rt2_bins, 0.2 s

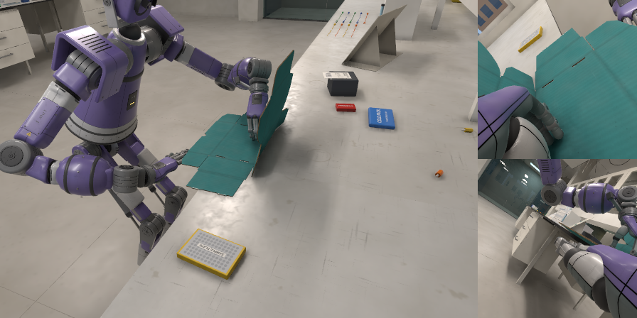R 292 -156 803, 15 48 -87, 26 83 50, 31, tips 55 104 74, 27 145 95, 4 153 102, -18 145 97. L 513 40 918, 10 1 -99, -18 98 -1, 40, tips 14 -19 124, 21 -73 125, 4 -74 125, -12 -75 122. Base. Camera 836 -922 1479, -31 77 -55, 93 36 -2

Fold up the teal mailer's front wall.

0 128 128 127 128 128 128 174 128 128 128 128 128 128 128 128 128 128 128 128 128 128 128 128 128 128 149 128 128 128 128 128 128 128 128 128 128 128 128 128 128 128
